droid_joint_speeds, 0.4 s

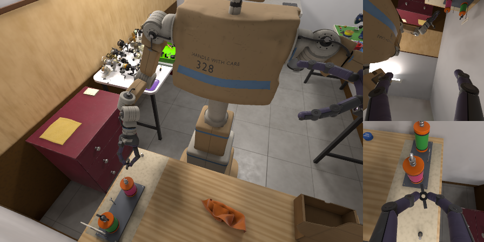R joints -9 22 3 110 -41 -57 135, 390 -322 119, 56 6 -83, 10 -100 0, 13, tips 0 -15 145, 0 15 146. L joints 53 69 -9 118 -57 53 9, 303 208 622, 1 -98 -21, 98 6 -21, 126, tips 0 75 146, 0 -74 147. Torso joints 651. Base. Camera 699 65 886, -62 -23 -75, -33 94 -2

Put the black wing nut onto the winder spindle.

[0.63, -0.35, -0.02, -0.12, -0.46, -0.63, 0.38, 1.00, 0.000, 0.000, 0.000, 0.000, 0.000, 0.000, -0.01, 0.00, 0.01, 0.01, 0.00, 0.00, 0.01, 0.00, 0.000, 0.000, 0.000, 0.000, 0.000, 0.000, 0.000, 0.000, 0.000, 0.000]
